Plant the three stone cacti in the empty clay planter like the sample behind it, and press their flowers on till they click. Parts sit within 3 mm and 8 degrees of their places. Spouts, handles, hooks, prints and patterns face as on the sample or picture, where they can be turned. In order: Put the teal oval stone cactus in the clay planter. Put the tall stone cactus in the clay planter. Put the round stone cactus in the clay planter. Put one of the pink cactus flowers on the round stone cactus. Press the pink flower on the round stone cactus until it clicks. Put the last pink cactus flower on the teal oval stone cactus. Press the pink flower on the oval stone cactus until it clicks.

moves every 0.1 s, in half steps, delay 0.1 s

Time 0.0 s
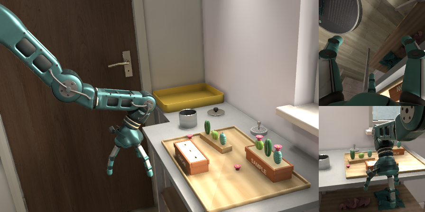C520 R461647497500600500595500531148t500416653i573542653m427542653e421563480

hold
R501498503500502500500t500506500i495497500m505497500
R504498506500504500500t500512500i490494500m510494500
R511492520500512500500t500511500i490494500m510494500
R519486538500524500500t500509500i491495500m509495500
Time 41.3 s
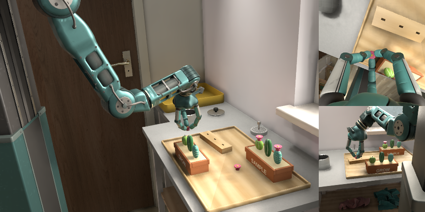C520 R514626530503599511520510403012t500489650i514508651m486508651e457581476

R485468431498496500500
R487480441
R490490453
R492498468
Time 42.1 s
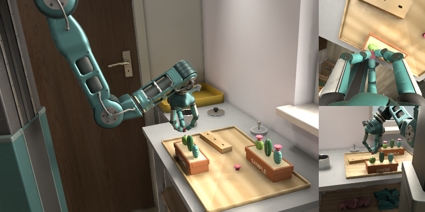C520 R510620512503599510522509403012t500489650i514508651m486508651e451583470

hold
hold
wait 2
R500500500500498500500
hold
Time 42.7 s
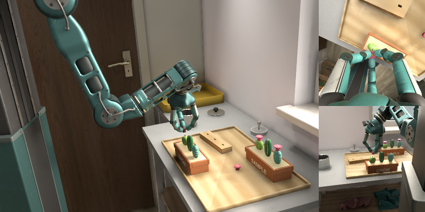C520 R510620512503599510522509403012t500489650i514508651m486508652e451583470

hold
R500502500504502502500
R502502500508502502500
R502504498514502505500
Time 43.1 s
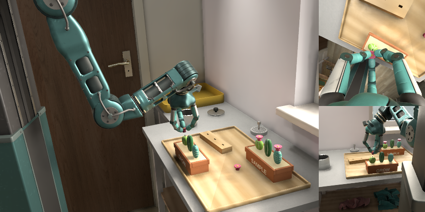C520 R510620512502599512522511403012t500489650i514508651m486508652e452583470

R504506498518502507500
R504506498520502509500
R504506498520502507500
R504504498514502505500
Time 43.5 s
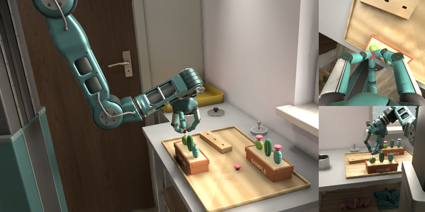C520 R510621512497597525519525405012t500489650i514508651m486508652e452583468

R502504498510500504500
hold
Ri490495495
hold
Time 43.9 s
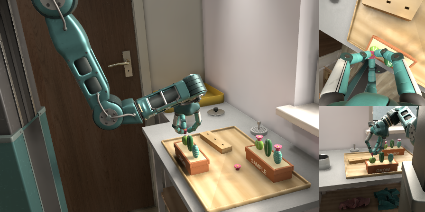C520 R511622512494595531518531407012t500489650i514508651m486508652e453583467

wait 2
R500502500
R500506500
R500510500
R500510500
R500508500
